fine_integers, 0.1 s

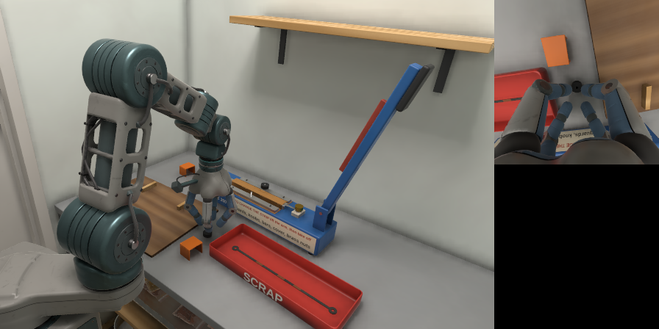R 491 -73 48, 0 -1 -100, 85 53 0, 30, tips 0 -25 158, 24 0 157, 0 24 158, -24 0 157. Base. Camera -69 -572 587, 74 51 -44, 60 -80 6
49113,-7341,4848,15171,27467,-78,3015,0,-2477,15793,2444,0,15732,0,2438,15755,-2449,0,15728,0,0,0

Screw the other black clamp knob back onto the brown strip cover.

48345,-7154,4429,13015,28564,-1,3044,0,-2478,15760,2491,0,15766,0,2498,15769,-2436,0,15755,1,1,0
